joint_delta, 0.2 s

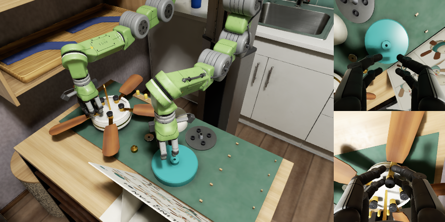R joints -19 44 31 23 138 122 -121, 648 -5 109, 0 0 -100, 14 -99 0, 10, tips 18 -14 146, 18 12 145, -18 19 147, -18 -18 147. L joints 18 3 71 39 118 150 -14, 534 349 139, 0 0 -100, 40 92 0, 31, tips 19 23 146, 18 -23 147, -18 -24 147, -18 23 146. Torso joints 736. Base. Camera 812 760 786, -41 -59 -69, -81 59 -3

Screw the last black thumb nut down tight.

R508487483550481533753506t500498501i500503501m500495499r500502500 L500499500500500500500501t500501501i500500500m500500500r500500500 B500500500
